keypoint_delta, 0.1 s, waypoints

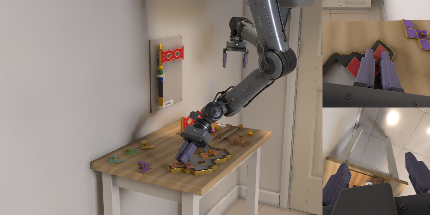R 370 327 2202, -6 100 -6, 100 6 1, 94. L 65 534 1424, -55 65 -52, -69 0 73, 12. Base. Camera 1333, 0 24 97, 100 1 0

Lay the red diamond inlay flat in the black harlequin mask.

R500500500 L502502499506501494489501512 B500500500
